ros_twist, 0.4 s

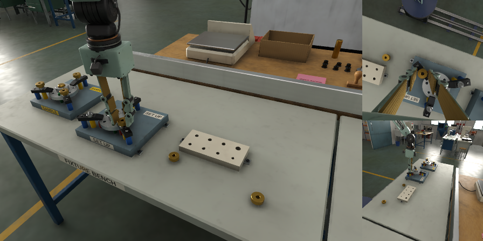R 762 322 121, 0 0 -100, -21 98 0, 41. Base. Camera 287 -204 579, 69 43 -58, 50 -86 -5

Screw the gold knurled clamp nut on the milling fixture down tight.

twist: {linear: {x: 0.000, y: 0.000, z: 0.000}, angular: {x: 0.00, y: 0.00, z: -0.01}}
gripper: {position: 0.019}
cmd_vel: {linear: {x: 0.000, y: 0.000}, angular: {z: 0.000}}
